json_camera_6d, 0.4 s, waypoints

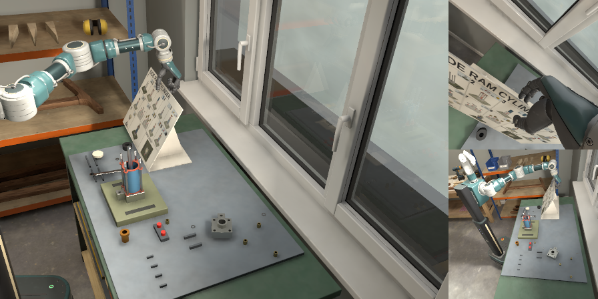R -255 -257 1917, -43 83 35, 80 17 58, 35, tips 15 21 124, 23 72 125, 6 72 125, -10 40 67, -22 39 59. Base. Camera 1920, 6 -83 -56
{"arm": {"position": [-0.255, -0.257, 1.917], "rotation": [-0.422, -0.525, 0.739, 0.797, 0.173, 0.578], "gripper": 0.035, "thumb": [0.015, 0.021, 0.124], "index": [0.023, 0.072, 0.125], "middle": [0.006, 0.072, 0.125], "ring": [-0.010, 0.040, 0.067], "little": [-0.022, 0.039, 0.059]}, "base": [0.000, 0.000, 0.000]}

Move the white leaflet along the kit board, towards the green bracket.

{"arm": {"position": [-0.255, -0.256, 1.917], "rotation": [-0.414, -0.522, 0.746, 0.800, 0.182, 0.572], "gripper": 0.023, "thumb": [0.015, 0.027, 0.124], "index": [0.023, 0.064, 0.125], "middle": [0.006, 0.064, 0.125], "ring": [-0.010, 0.041, 0.066], "little": [-0.021, 0.039, 0.059]}, "base": [0.000, 0.000, 0.000]}
